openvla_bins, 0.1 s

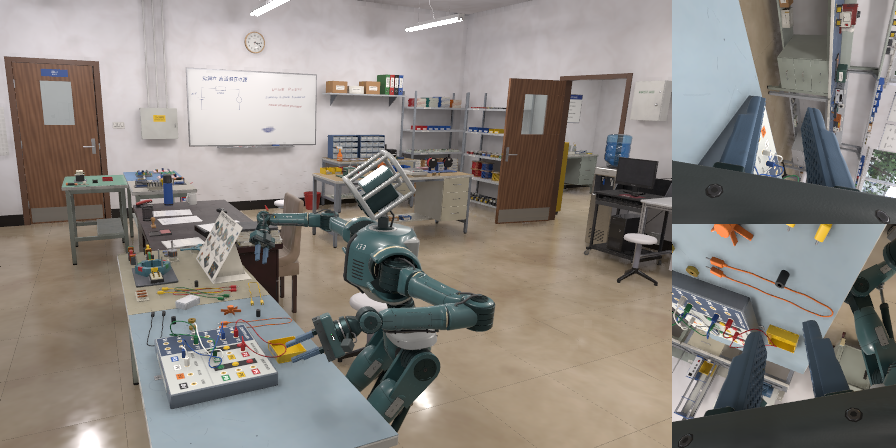R -326 155 2180, 2 85 -53, 68 38 63, 30. L -109 324 1274, -93 37 -9, -36 -93 -3, 30. Base. Camera 846, 2 -97 -23

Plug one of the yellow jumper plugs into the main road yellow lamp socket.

129 132 126 127 108 139 69 128 128 128 128 128 128 69 128 128 128
